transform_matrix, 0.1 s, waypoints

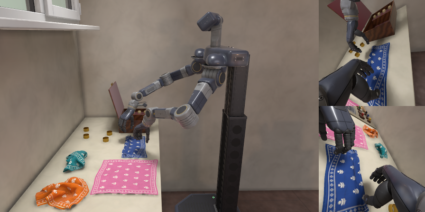R 583 -88 895, 0 0 -100, 63 77 0, 50, tips 15 15 124, 21 79 126, 4 80 125, -12 79 122, -27 82 109. L 468 70 888, 0 1 -100, -64 77 1, 50, tips 15 -14 124, 21 -79 126, 4 -80 125, -13 -79 122, -28 -81 109. Base. Camera 392 1490 1542, -2 -96 -29, -100 2 0
right matrix: -0.773 0.635 -0.003 0.583 0.635 0.773 -0.001 -0.088 0.002 -0.003 -1.000 0.895; gripper: 0.050; thumb: 0.015 0.015 0.124; index: 0.021 0.079 0.126; middle: 0.004 0.080 0.125; ring: -0.012 0.079 0.122; little: -0.027 0.082 0.109
left matrix: -0.765 -0.644 -0.003 0.468 -0.644 0.765 0.008 0.070 -0.003 0.008 -1.000 0.888; gripper: 0.050; thumb: 0.015 -0.014 0.124; index: 0.021 -0.079 0.126; middle: 0.004 -0.080 0.125; ring: -0.013 -0.079 0.122; little: -0.028 -0.081 0.109
base: 0.000 0.000 0.000

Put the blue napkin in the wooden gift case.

right matrix: -0.821 0.571 -0.003 0.583 0.571 0.821 -0.001 -0.080 0.002 -0.002 -1.000 0.894; ring: -0.012 0.080 0.122
left matrix: -0.814 -0.581 -0.003 0.470 -0.581 0.814 -0.002 0.063 0.004 0.000 -1.000 0.888; index: 0.021 -0.080 0.126; ring: -0.013 -0.080 0.122
